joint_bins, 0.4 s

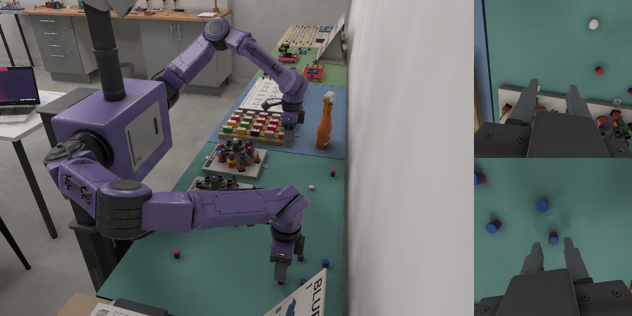R joints 104 37 64 79 -49 -90 65, 587 -220 49, -1 0 -100, 0 -100 0, 33. L joints 143 34 28 96 -25 -79 51, 529 265 146, 0 0 -100, 0 -100 0, 44. Torso joints 787. Base. Camera 638 -798 732, -23 82 -53, 96 27 -1

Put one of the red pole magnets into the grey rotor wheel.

127 127 127 125 128 130 125 88 128 128 128 128 128 128 128 119 128 128 128 128
